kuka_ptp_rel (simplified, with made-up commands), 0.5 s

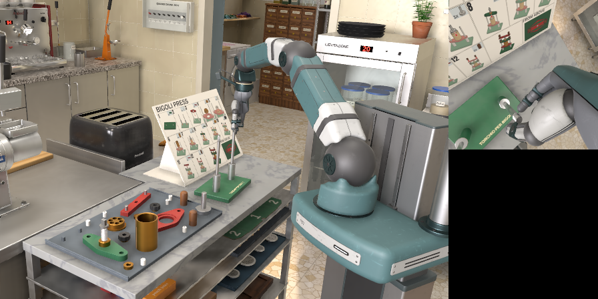R joints 99 50 55 74 37, -6 -616 206, 44 41 -80, -58 -55 -60, 10, tips 15 28 124, 15 65 125, 7 42 72. Torso joints 708. Base. Camera 809 715 670, -48 -82 -33, -87 49 6

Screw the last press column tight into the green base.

PTP_REL {A1 0.04, A2 -18.56, A3 35.01, A4 -42.38, A5 1.00}
GRIP(24.2)
SET_thumb({thumb_x 0.4, thumb_y -8.5, thumb_z 0.0})
SET_index({index_x 0.3, index_y 9.1, index_z 0.0})
SET_middle({middle_x -0.9, middle_y 0.7, middle_z 1.3})
